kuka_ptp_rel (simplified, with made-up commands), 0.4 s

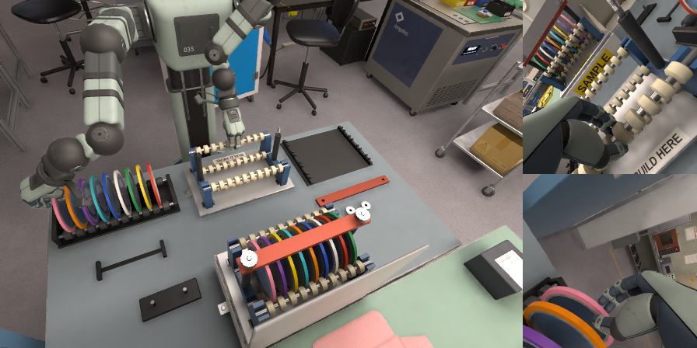R joints 111 11 -5 50 67 -46 17, 523 -487 140, -31 -2 -95, -2 -100 3, 12, tips 13 27 104, 20 51 105, 6 51 106, -8 34 55. L joints 128 -6 53 117 56 16 29, 445 -3 96, 0 0 -100, -100 -1 0, 14, tips 12 -26 104, 19 -52 105, 5 -53 105, -8 -36 47. Torso joints 766. Base. Camera 1041 -228 734, -55 32 -77, 41 91 9

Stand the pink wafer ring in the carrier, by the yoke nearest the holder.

R: PTP_REL {A1 -0.15, A2 -0.04, A3 -0.09, A4 -0.13, A5 -0.04, A6 -0.19, A7 -0.08}
R: GRIP(12.2)
L: PTP_REL {A1 -0.85, A2 -0.46, A3 -0.59, A4 -0.19, A5 -0.18, A6 0.86, A7 0.26}
L: GRIP(0.1)
